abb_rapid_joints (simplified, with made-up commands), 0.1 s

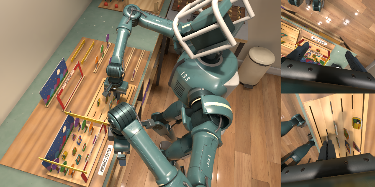R joints 102 18 -109 102 -82 73 6, 409 -28 109, -1 0 -100, 97 -25 0, 2. L joints 123 71 -92 114 -67 112 -133, 350 327 328, 0 0 -100, 0 100 0, 110. Torso joints 375. Base. Camera 314 617 1046, -2 -58 -81, -100 -1 4
T_ROB_R: MoveAbsJ [101.9,18.1,-109.5,102.2,-81.6,72.6,5.5], v10, fine, tool0;
T_ROB_R: g_MoveTo 2.0;
T_ROB_L: MoveAbsJ [123.3,71.1,-91.8,114.0,-67.0,112.3,-132.7], v10, fine, tool0;
T_ROB_L: g_MoveTo 110.0;
Set_torso [374.9];
Set_base [0.0,0.0,0.0];

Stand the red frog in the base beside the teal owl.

T_ROB_R: MoveAbsJ [100.1,16.3,-110.2,100.3,-83.2,71.3,5.8], v150, fine, tool0;
T_ROB_R: g_MoveTo 0.0;
Set_base [-0.2,-0.1,0.0];
